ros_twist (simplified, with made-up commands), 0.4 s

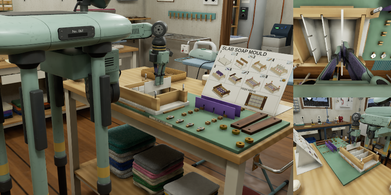R 579 13 971, 0 1 -100, -10 -100 -1, 3. Base. Camera -531 -917 1354, 71 64 -31, 67 -74 1

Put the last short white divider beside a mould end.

twist: {linear: {x: 0.000, y: -0.001, z: -0.006}, angular: {x: 0.00, y: 0.00, z: 0.00}}
gripper: {position: 0.000}
cmd_vel: {linear: {x: 0.000, y: 0.000}, angular: {z: 0.000}}
